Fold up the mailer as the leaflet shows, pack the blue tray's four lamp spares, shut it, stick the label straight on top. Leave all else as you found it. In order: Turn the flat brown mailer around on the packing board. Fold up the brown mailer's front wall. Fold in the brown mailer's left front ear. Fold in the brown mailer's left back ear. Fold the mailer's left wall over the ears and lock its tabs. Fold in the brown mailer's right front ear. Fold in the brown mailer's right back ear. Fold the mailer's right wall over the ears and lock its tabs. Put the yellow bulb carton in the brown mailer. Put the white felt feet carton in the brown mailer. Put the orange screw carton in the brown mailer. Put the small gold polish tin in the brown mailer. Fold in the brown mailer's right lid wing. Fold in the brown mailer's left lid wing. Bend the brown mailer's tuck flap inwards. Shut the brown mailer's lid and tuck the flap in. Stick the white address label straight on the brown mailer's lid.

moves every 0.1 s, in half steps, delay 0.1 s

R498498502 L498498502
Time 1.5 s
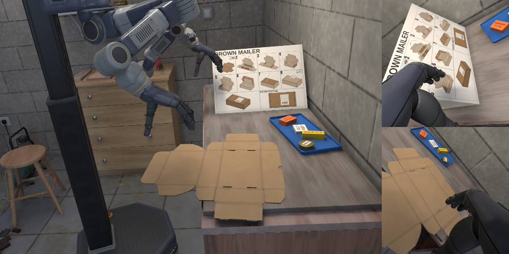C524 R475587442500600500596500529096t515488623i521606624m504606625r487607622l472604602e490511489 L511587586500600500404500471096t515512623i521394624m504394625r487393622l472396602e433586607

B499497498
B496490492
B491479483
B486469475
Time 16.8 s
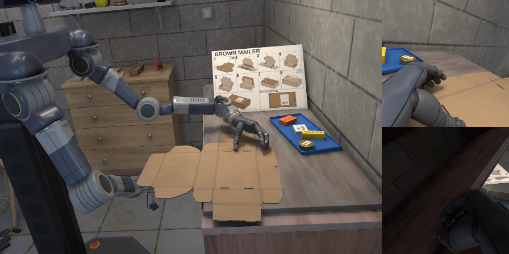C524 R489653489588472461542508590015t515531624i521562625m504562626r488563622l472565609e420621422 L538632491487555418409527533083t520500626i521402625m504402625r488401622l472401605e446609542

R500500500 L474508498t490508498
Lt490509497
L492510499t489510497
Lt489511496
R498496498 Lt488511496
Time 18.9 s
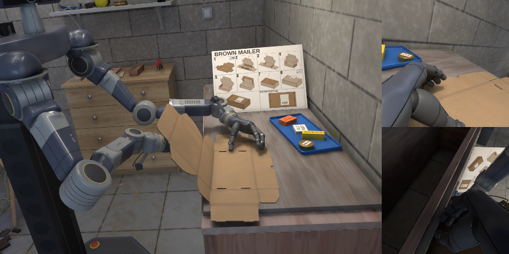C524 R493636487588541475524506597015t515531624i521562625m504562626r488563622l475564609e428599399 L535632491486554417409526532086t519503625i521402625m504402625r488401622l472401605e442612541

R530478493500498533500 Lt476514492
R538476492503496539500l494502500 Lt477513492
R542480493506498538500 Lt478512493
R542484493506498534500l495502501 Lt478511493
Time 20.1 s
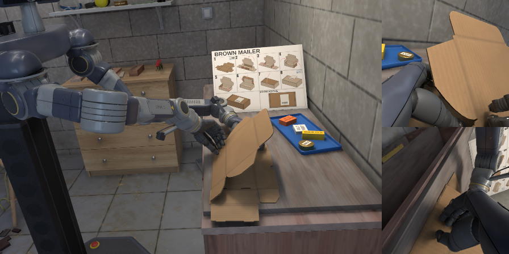C524 R510630485556582487513506599014t515531624i521562625m504559624r487562621l472565609e448555401 L535633491486554417409526532085t521502625i521402625m504402625r488401622l472401605e442612541

R513506494498502500500m499505502r500503501e503502505 Lt488515495
R501506496497504495500e500510500 Lt490515495
R486502498493504491500i500501500m499506503r500504501 Lt490515495
R469506501493504484500
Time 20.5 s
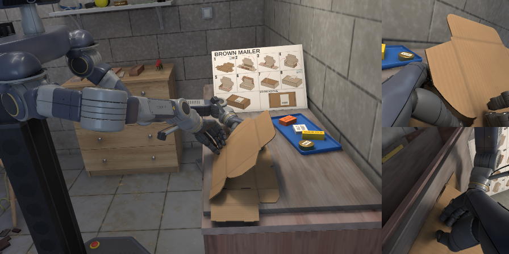C524 R510630485556582487513507599014t515531624i521562625m504560624r487562621l473565609e448556401 L535633491486555417409526532084t522501624i521402625m504402625r488401622l472401605e442613541

R457508505492504476500m500505502
R454512506491506470500r500500501
R460514507492506466500m500499500r500499500
R466516506494506466500m500497499
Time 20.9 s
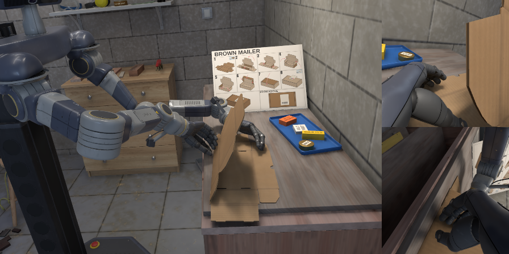C524 R502631485568571481517510598017t515531624i521562625m504566626r487564622l473565609e443570397 L535633491486555417409526532085t523502624i521402625m504402625r488401622l472401605e442613541

R468516507495504469500 L490516498
R466518506495504473500 L490502498
R462516506496502479500 L490486498
R448502507m500499500 L492464499
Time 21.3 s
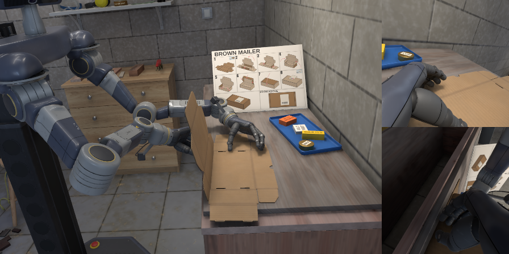C524 R495634486582553476523509597016t515531624i521562625m504563626r487563622l473565609e436590398 L535633491486555418409526533089t522506623i521402625m504402625r488401622l472401605e442614541

R434486509 L496446499t493505498
R450486508 L496458499t499495503
R479494502 L496482499t502491504
Lt501490504
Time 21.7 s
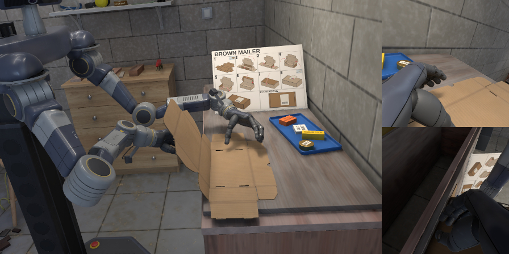C524 R484633488584549476523508597016t515531624i521562625m504562626r487563622l473565609e431596398 L534625491486556418409527533096t511515620i521402625m504402625r488401622l472401605e441614541

Lt501494502
Lt502497501
hold
R498500502
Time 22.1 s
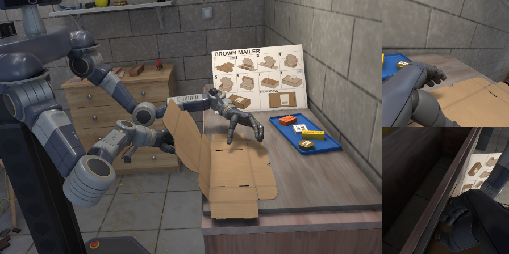C524 R484633487584549476523509597016t515531624i521562625m504562626r487563622l473565609e431596398 L534625491486556418410527533088t514505624i521402625m504402625r488401622l472401605e441614541

R497500504
hold
hold
hold
R498496500e500492500 L498496502e502490500
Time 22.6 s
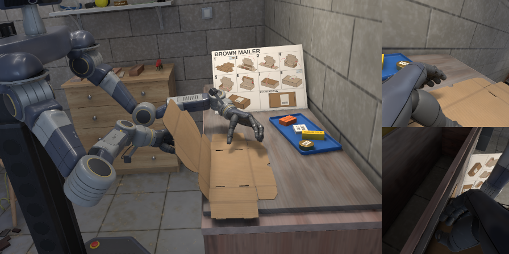C524 R484633488584549476523509597016t515531624i521562625m504562626r487563622l473565609e432596398 L534625491486555418410527533088t515505625i521402625m504402625r488401622l472401605e441614541

R498486500e500480500 L498484502e502478500
R498470500e502468500 L498470500e502466500
R498456502e502460500 L498456500e502460500
R498450502e504456501 L498448500e504456501
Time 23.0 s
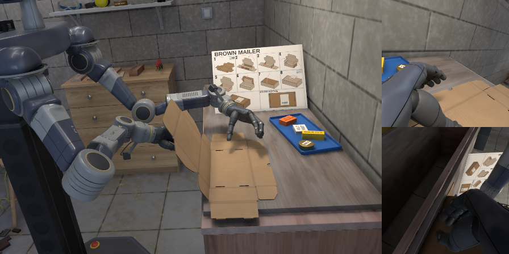C524 R484628488584549476523509597016t515531624i521562625m504562626r487563622l473565609e432592398 L534620491486555418410527533088t515505625i521402625m504402625r488401622l472401605e441610541

R498452502e504456501 L498450502e504456501
R498458500500500498500e502458500 L498458502e502458500
R498460500e500460500 L498460502e502458500
R498460500e500460500 L498460500e502458500
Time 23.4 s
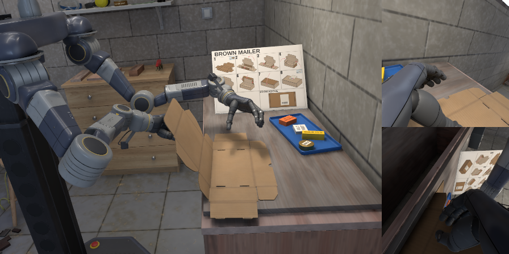C524 R484618488584548476523508597016t515531624i521562625m504562626r487563622l473565609e432583398 L534610491486556418410527533088t515505625i521402625m504402625r488401622l472401605e442601541

R498462502e500462502 L498460500e502458500
R498466502e500464502 L498464502e502458500
R498476502e498468502 L498476502e500462500
Re498484502
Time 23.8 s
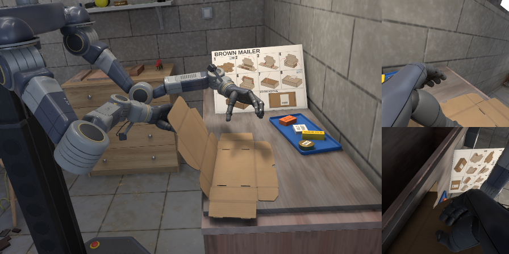C524 R484610488584548476523508597016t515531624i521562625m504562626r487563622l473565609e432574398 L534602491486556418410527533088t515505625i521402625m504402625r488401622l472401605e442592541

R498498500 L498498500
hold
hold
hold
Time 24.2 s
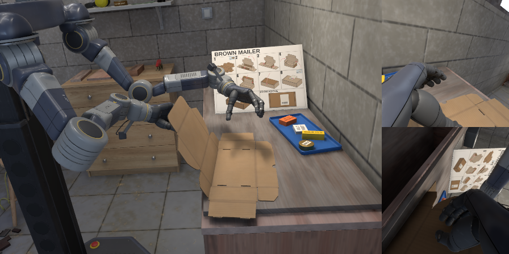C524 R484610488584548476523508597016t515531624i521562625m504562626r487563622l473565609e431572398 L534602491486555418410527533088t515505625i521402625m504402625r488401622l472401605e442590541

R464516510496498501500t500494500i500506500m500506500r500505500l500506500 L481494537513500508500t500495500i500506500m500506500r500506500l500503501
R430530520491494505500t500492500i500507500m500508500r500507500l500508500 L467494575526500517500t500489500i500512500m500512500r500512500l501508503
R428514528476484510500t500493500 L460494592529500519500t500489500i500511500m500512500r500512500
R447488525461474516500i500503500l500503500 L459494594529502517500t500490500i500511500m500512500r500512500l500510503
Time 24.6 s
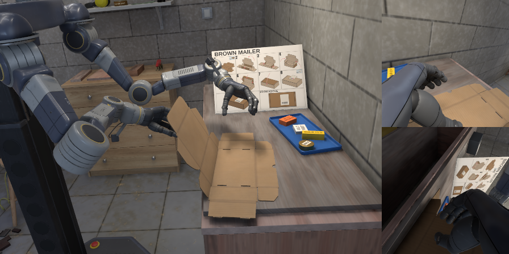C524 R475614490584549476519514597027t515526625i521568625m504568626r487568622l473571609e431575400 L530601501482564425408515536073t515498625i521410626m504409625r488409622l473406607e441591544

R463470512454470520500 L459494594530502515500t500491500i500504500m500505500r500505500l500510502
R470460495452470522500 L458494592529500511500t500497500i500505500m500505500r500505500
R473450479453468524500 L454496589525498506500t500498500i500503500m500503500
R471442469455468527500 L450496589522496504500t500502500i500500499m499500500
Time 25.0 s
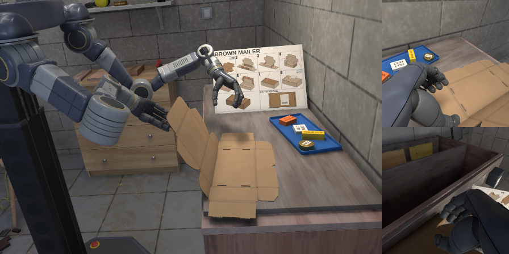C524 R467607492582553477493548588031t515524624i521570625m504570626r487570622l473573609e444563407 L521601522475576440407499537056t515489625i521418626m504418625r488417622l473417610e440592552

R473432455457468527500 L448494590518494501500t501490499i500505500m500502500
R481426446461466528500 L446494590515492496500t500498500i500501500m500501500
R492422440467468527500 L444496588513492494500t500492499i500506500m500504499
R507420438471468527500 L441498585511492494500t500502500i500499500m500501500
